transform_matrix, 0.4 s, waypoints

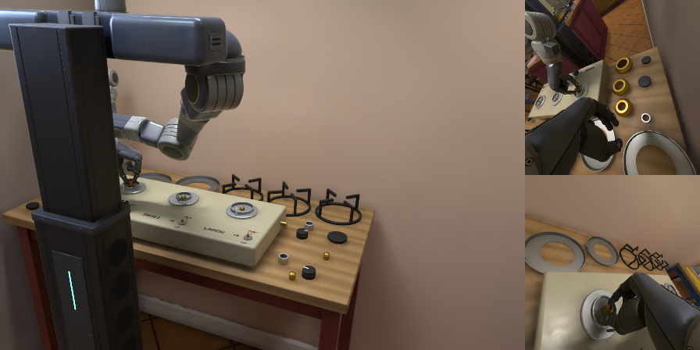R 306 218 111, -1 0 -100, 77 -64 -1, 4, tips 14 33 124, 16 59 125, 7 45 63, -10 43 56, -22 42 51. L 473 454 158, 15 8 -99, 85 49 17, 21, tips 15 -29 124, 23 -65 125, 6 -65 126, -10 -40 66, -21 -39 60. Base. Camera -706 -613 637, 87 32 -37, 36 -93 3
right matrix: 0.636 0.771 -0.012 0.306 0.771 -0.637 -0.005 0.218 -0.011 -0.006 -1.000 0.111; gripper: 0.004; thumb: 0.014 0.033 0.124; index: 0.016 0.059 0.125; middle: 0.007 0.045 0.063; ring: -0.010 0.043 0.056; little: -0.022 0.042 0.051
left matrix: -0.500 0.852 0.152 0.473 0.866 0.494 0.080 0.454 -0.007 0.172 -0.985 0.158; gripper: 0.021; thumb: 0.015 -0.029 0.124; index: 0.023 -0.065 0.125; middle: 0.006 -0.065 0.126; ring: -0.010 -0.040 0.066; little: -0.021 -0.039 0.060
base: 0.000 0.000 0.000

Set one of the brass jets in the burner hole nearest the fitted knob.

right matrix: 0.347 0.938 -0.006 0.306 0.938 -0.347 -0.003 0.218 -0.004 -0.004 -1.000 0.112; gripper: 0.011; thumb: 0.014 0.027 0.124; index: 0.015 0.065 0.125; middle: 0.007 0.045 0.064; ring: -0.011 0.043 0.057; little: -0.021 0.041 0.051
left matrix: -0.500 0.853 0.152 0.473 0.866 0.494 0.081 0.454 -0.006 0.172 -0.985 0.157; index: 0.023 -0.065 0.126
